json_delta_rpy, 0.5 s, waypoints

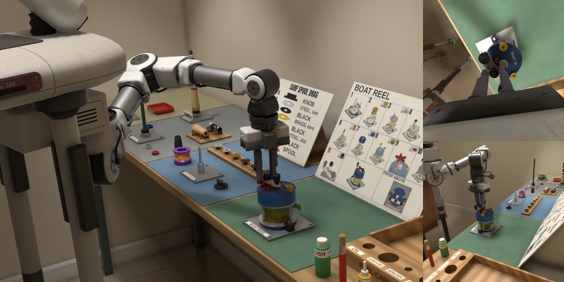R 617 -167 148, 0 1 -100, 91 -41 -1, 24. Camera -443 -1269 744, 60 74 -31, 76 -65 -8

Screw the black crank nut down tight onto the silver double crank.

{"arm": {"position": {"x": -0.5, "y": -0.4, "z": 0.0}, "rotation": {"roll": -0.1, "pitch": -0.2, "yaw": -16.8}, "grip": 0.00}}
